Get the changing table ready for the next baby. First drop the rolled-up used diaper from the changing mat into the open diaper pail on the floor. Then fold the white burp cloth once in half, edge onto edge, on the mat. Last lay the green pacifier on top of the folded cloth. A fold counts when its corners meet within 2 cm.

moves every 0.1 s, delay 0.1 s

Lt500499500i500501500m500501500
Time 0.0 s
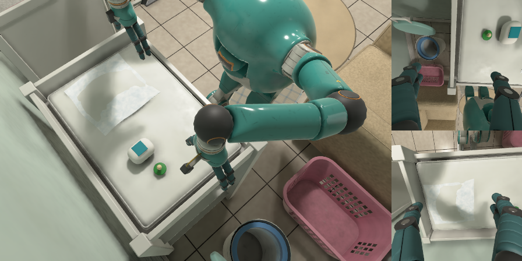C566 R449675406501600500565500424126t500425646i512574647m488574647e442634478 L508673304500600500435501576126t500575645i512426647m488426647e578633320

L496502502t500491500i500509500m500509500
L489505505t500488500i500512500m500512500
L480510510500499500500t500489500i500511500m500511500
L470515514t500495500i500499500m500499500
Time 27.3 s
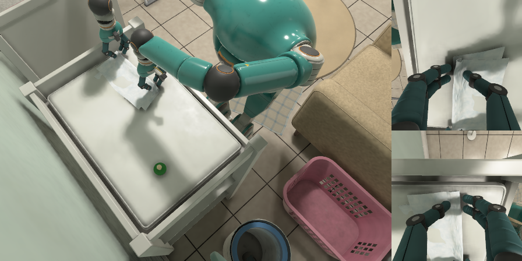C566 R424725435500600500572500569024t500479646i512519647m488520647e438660508 L461725398500600500428500431023t500521646i512481647m488480647e517652350

R507503506 L507503507
R507504506 L506504506
R506504506 L506505506
R505502506 L505503505
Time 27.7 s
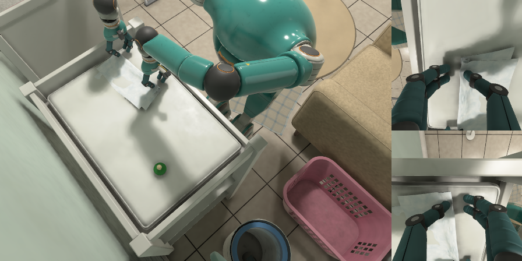C566 R427727438500600500572500569024t500479645i512520647m488520647e440660511 L464726401500600500428500431024t500521646i512480646m488480646e517652350

R503494504 L503494504
R501484501 L501484501
R499475498 L499475498
R497469496 L497469496
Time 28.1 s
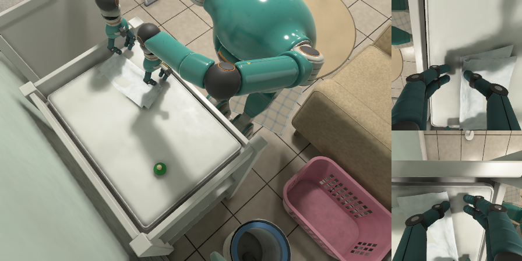C566 R428724439500600499572500569024t500479645i512520647m488520647e441660513 L465724403500600500428500431025t500521646i512480646m488480646e517650351

R492466492 L492465492
R488467489 L488467489
R489474489 L489473490
R493482492 L493483492
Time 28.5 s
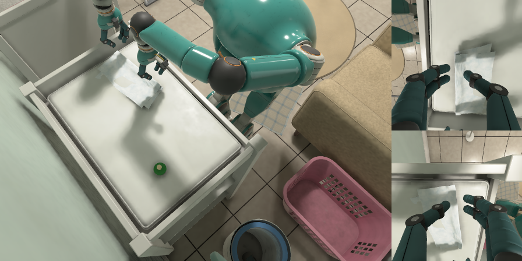C566 R425710436500600499572500569024t500479645i512520647m488520647e440657509 L462709400500600500428500431025t500521646i512480646m488480646e519645352

R496491497 L496492496
L498497499
hold
hold
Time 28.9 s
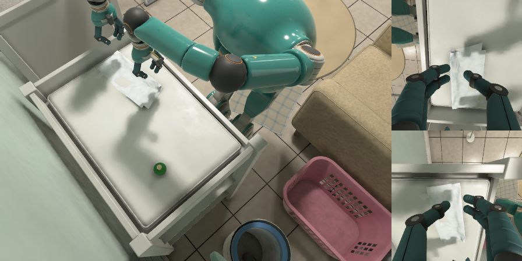C566 R423705434500600500572500569024t500479645i512520647m488520647e439656507 L460705397500600500428500431025t500521646i512480646m488480646e520644352

R500501499500503500500t500496500i500504500m500504500 Lt500504500i500496500m500496500
R499502498500506500500t500489500i500511500m500511500 Lt500506500i500494500m500494500
R497502497500510500500
R496503496500514500500e499498496
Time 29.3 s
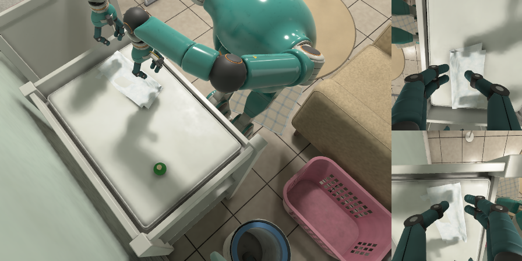C566 R423705434500600500575500566033t500475646i512524647m488524647e438656506 L460705397500600500428500431031t500525646i512477646m488477647e520644352

R496503496500516500500e500496497
R496503496500517500500
R496504495500518500500
R496505495500519499500
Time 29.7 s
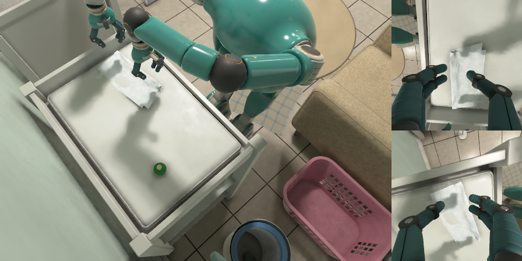C566 R421707432500600500588500547046t500468645i512531647m488531647e438655505 L460705398500600500428500431036t500527646i512474646m488474647e520644352

R496504496500519499500 L500500500
R496503496500518500500
R495503495500518500500
R495504495499518500500
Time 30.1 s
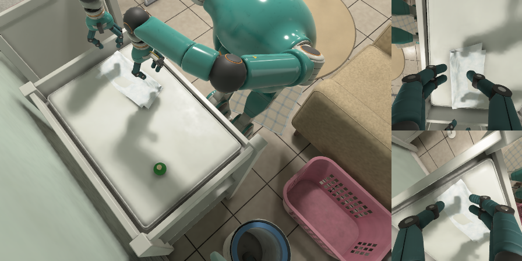C566 R419708430501600500598499520046t500468645i512531647m488531647e437656502 L460705398500600500428500431036t500527646i512474646m488474647e520644352

R496504495499518500500
R496504496500518500500
R496504496500518500500
R496504495500518500500
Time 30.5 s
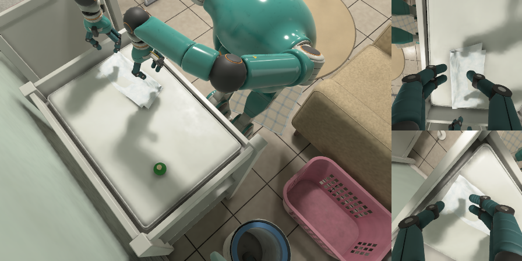C566 R417710428501600499600499493046t500468645i512531647m488531647e436656500 L460705398500600500428500431036t500527646i512474646m488474647e520644352

R496503495500518500500e499497495
R495503495500518500500
R495503495500518500500
R496505496500518500500
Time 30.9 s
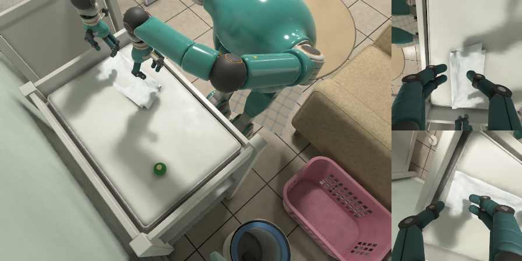C566 R415711426500600499594499466046t500468645i512531647m488531647e435656498 L460705398500600500428500431036t500527646i512474646m488474647e520644352

R496504496499518500500
R496504495499518500500 L500500500500499500500
R495503495500519500500 L500501499501497500500
R495504495500518500500 L499503497501494501500
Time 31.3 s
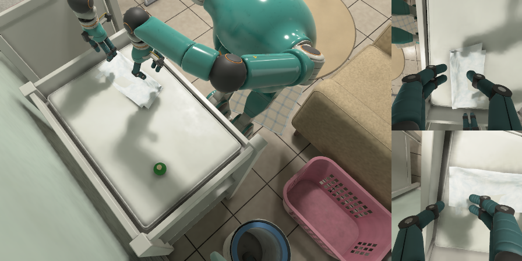C566 R413713424500600498581499442046t500468645i512531647m488531647e435656496 L460705398500600500428500430036t500527646i512474646m488474647e520644352

R496504495500518500500 L498506495502490502500
R496504496500518500500e500497495 L498507494502487503500
R496504496500519500500 L498509493503484503500e506499491
R496503495499518500500 L498509492503482503500
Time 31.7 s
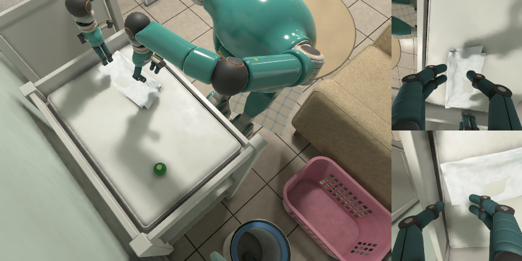C566 R411715422500600499562499421046t500468645i512531647m488531647e434656494 L459707396497600502438500421036t500527646i512474646m488474647e521644350

R496503495499518500500 L498508492503482504500
R495504495500518500500 L498510491503482504500
R495503495500518500500 L498510492503483503500
R496503496500518499500 L498510492503483503500
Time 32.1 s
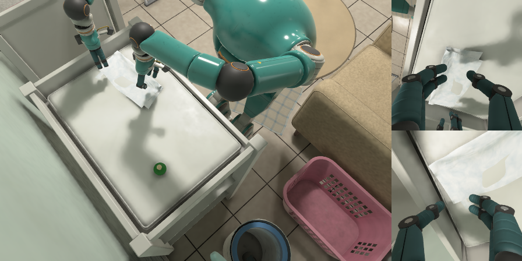C566 R409717420500600498538498407046t500468645i512531647m488531647e433656492 L458711392491599505462501408036t500527646i512474646m488474647e524644345

R496504496500518499500 L498509492503482504500
R496504495500518500500 L498509492503482504500
R496504495500518500500 L498509492503482503500
R496504496500518500500 L498509492503483503500
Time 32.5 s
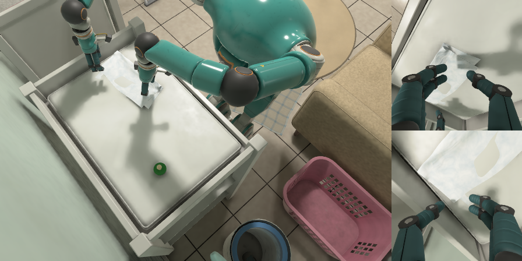C566 R408718418500600498511498401046t500468645i512531647m488531647e433656489 L457715389484598506488504401036t500527646i512474646m488474647e526644342

R496504496500517500500 L498508493503484503500
R496502496499514500500e500497495 L498507494503486503500
R497502497499511500500 L499506495502489502500
R499501498500507500500 L499504497501493502500
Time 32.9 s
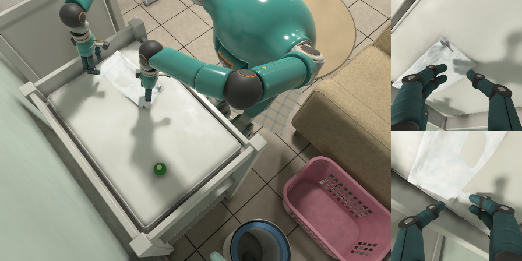C566 R406720416500600498486498401046t500468645i512531647m488531647e432656487 L456719386478597506512509401036t500527646i512474646m488474647e528643340

R499501499500503500500
L500500500500499500500
hold
L500500500
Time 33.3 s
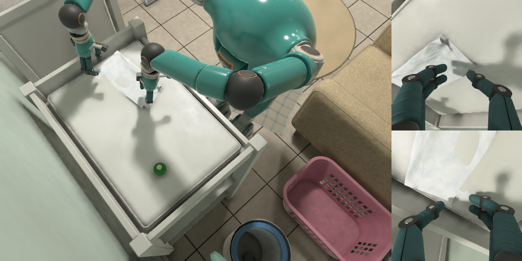C566 R405720415500600498479498402046t500468645i512531647m488531647e432656486 L456720385476597506518510402036t500527646i512474646m488474647e529643340

R501501500500500501500 L500501500
R501506500501500502500 L500506500
R502512500501500503500 L500512500
R502515499501500503500 L500514500
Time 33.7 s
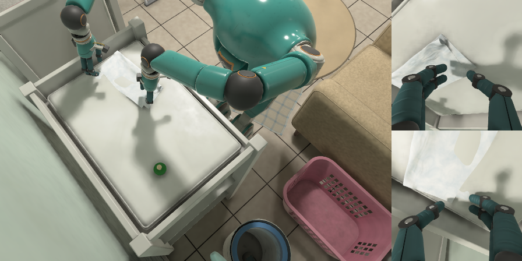C566 R406722415498600499479498402046t500468645i512531647m488531647e432656486 L456721385476597505518510402036t500527646i512474646m488474647e528643340

R501515500501500503500 L500514500
R501513500 L500512500
R501510500 L500510500
R500506499 L500506500
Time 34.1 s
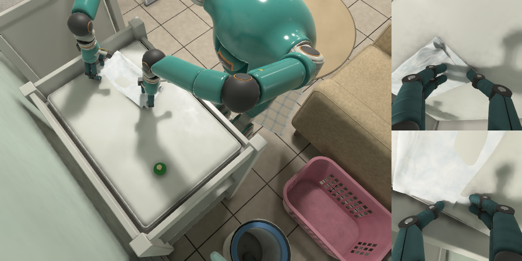C566 R406728415494600500479498402046t500468645i512531647m488531647e432658486 L456727385476597505518510402036t500527645i512474646m488474647e527646339

R500504500
hold
hold
R500503499t500508500i500492500m500494499 L501504501501502500500
R499503497t500510500i500490500 L501503501501505500500
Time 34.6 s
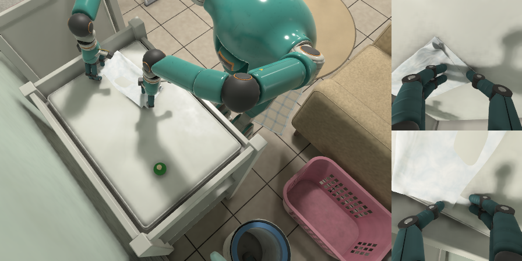C566 R406728415494600500479498402046t500468645i512531646m488531647e431658486 L456727385476597505518509402036t500527645i512474646m488474647e527646340

R499503496499500500500t500505500i500496500m500495500 L501503500501506499500
R499503497t500504500i500496500m500496500 L501503500501505499500
R499503497m500496500 L501504500501505500500t500501501
R499503497t500502500i500499500m500499500 L501504500501506500500
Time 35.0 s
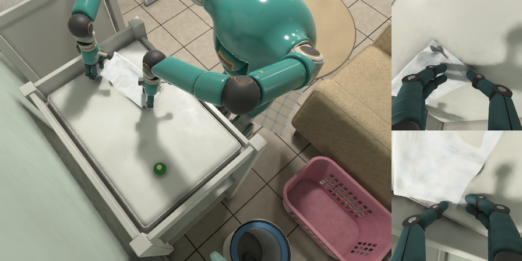C566 R406728414494600499479498402031t500476645i512523646m488524646e431658485 L456727385476597507510509401036t500527645i512474646m488474647e527647338

R499503497t500507498i500495499m500495499 L501504500501505500500
R499503498t500512497i500492498m500492498 L500504500501503500500
R499503499t500512497i500491498m500491498 L500504500501502499500
Rm500493498 Lt500502501
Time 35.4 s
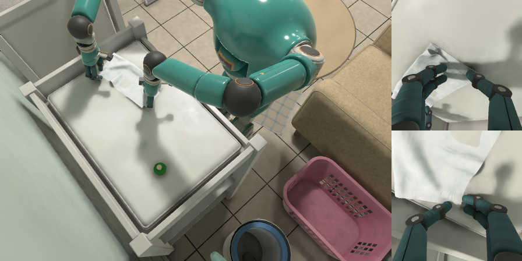C566 R406728413494600499479498402016t500485643i512517645m488518645e431659484 L457727385477597508504510401035t500526645i512474646m488474647e528648337

Rt500502500i500497500m500497500
R499501500t500498502i500500501m500500501
Rt500497502
Rt500497502i500502502m500501501
Rt500497502m500501501
R499501500t500496502m500502501 L500503500t500503501
R499500501t500492502i500506502m500505501 L500500500
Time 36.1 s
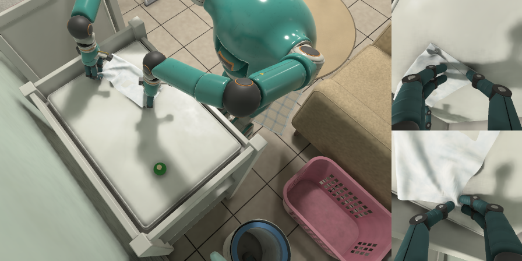C566 R406728413494600498479497402010t500487644i512513645m488516646e431659484 L457727385477597509504510401035t500527645i512474646m488474647e528648337

R499498501t500487502i500512502m500510501 L500496500
R500497500t500486501i500514501m500511500 L500491500500500500500e503492502
R500495500t500488500i500511500m500508500 L500486500t500499500
R500491500t500494500 L500482500
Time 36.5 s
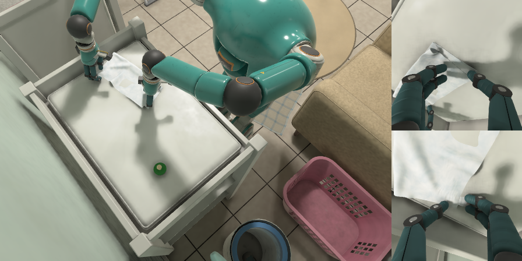C566 R406727413494600499479498402034t500474645i512525647m488525647e431658484 L457724385477597509503510401038t500529646i512474646m488474647e528647338

R500488500t500498500i500502500 L500482500t500498499
R500484500 L500485500
R500482500 L500490500
R500484500 L500495500
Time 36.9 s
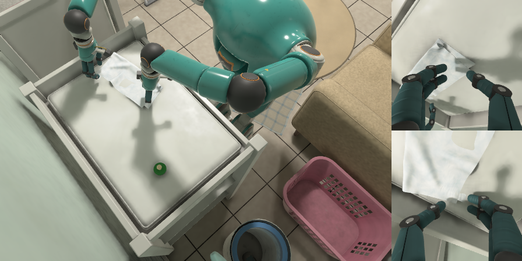C566 R406721413494600499479497402041t500470645i512528647m488528647e432657485 L457717385477597509503510401036t500527645i512474646m488474647e530643338

R500490500
R500496500
hold
hold
